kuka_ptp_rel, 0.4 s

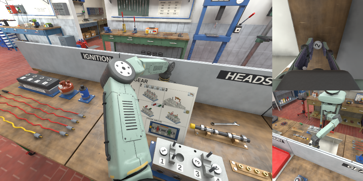R joints -38 116 114 78 58 75 61, 826 34 52, 0 1 -100, 100 0 0, 28. Torso joints 611. Base. Head 18 38. Camera 238 27 553, 75 24 -62, 31 -95 0

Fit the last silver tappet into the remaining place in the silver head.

PTP_REL {A1 -0.13, A2 -4.48, A3 -19.27, A4 -1.70, A5 9.66, A6 16.12, A7 -7.36}
GRIP(0.0)
